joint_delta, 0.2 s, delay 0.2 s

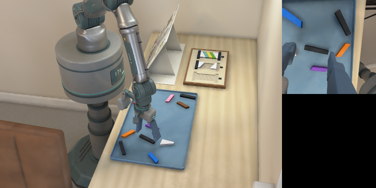R joints 37 52 106 -6 30 -108, 417 -305 833, -14 4 -99, -96 22 15, 85. Torso joints 263. Base. Camera 958 -1368 1992, -35 70 -63, 91 41 -5

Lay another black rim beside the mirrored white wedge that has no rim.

R501502502497499501500 B500500500
